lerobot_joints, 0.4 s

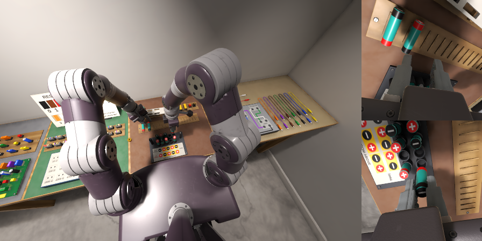R joints -27 14 16 120 4 29 -68, 340 -41 135, 0 3 -100, 100 1 0, 17. L joints -2 32 13 106 32 33 -6, 440 110 94, -1 -29 -96, 33 -91 27, 30. Torso joints 731. Base. Camera 9 -14 742, 51 -11 -85, -22 -98 0
{"right_j1.pos": -26.6, "right_j2.pos": 14.3, "right_j3.pos": 16.2, "right_j4.pos": 120.2, "right_j5.pos": 3.8, "right_j6.pos": 28.7, "right_j7.pos": -67.5, "right_grip.pos": 18, "left_j1.pos": -2.4, "left_j2.pos": 31.6, "left_j3.pos": 13.0, "left_j4.pos": 106.2, "left_j5.pos": 31.6, "left_j6.pos": 33.1, "left_j7.pos": -5.9, "left_grip.pos": 32, "t1.pos": 731.0, "forward.pos": 0.0, "left.pos": 0.0, "turn_left.pos": 0.0}

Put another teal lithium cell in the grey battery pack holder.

{"right_j1.pos": -27.7, "right_j2.pos": 18.8, "right_j3.pos": 19.0, "right_j4.pos": 118.9, "right_j5.pos": 0.5, "right_j6.pos": 23.6, "right_j7.pos": -63.6, "right_grip.pos": 14, "left_j1.pos": -10.5, "left_j2.pos": 38.1, "left_j3.pos": 11.3, "left_j4.pos": 102.0, "left_j5.pos": 2.6, "left_j6.pos": 28.6, "left_j7.pos": 11.5, "left_grip.pos": 32, "t1.pos": 731.0, "forward.pos": -0.1, "left.pos": -0.2, "turn_left.pos": 0.0}
